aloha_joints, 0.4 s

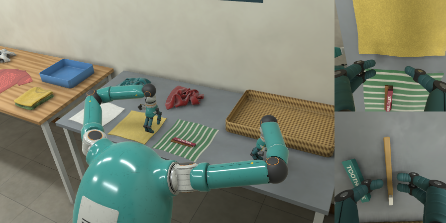R joints 90 101 -58 102 101 -86 -66, 484 -434 22, 1 1 -100, -2 100 1, 25, tips 0 -22 129, 12 20 131, -12 20 130. L joints 114 71 -66 114 -80 95 70, 475 169 59, 1 0 -100, 100 0 1, 60, tips 0 39 137, 12 -38 138, -12 -38 139. Torso joints 334. Base. Camera -703 -715 1153, 69 46 -56, 50 -86 -10
[1.995, 1.233, -1.150, 1.984, -1.396, 1.666, 1.229, 0.47, 0.000, 0.039, 0.137, 0.012, -0.038, 0.138, -0.012, -0.038, 0.139, 1.565, 1.769, -1.013, 1.774, 1.768, -1.494, -1.151, 0.20, 0.000, -0.022, 0.129, 0.012, 0.020, 0.131, -0.012, 0.020, 0.130, 0.334, 0.000, 0.000, 0.000]

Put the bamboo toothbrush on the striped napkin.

[1.995, 1.233, -1.150, 1.984, -1.396, 1.666, 1.229, 0.47, 0.000, 0.038, 0.137, 0.012, -0.037, 0.138, -0.012, -0.037, 0.138, 1.541, 1.764, -1.024, 1.787, 1.747, -1.463, -1.140, 0.20, 0.000, -0.022, 0.130, 0.012, 0.021, 0.131, -0.012, 0.020, 0.130, 0.334, 0.000, 0.000, 0.000]
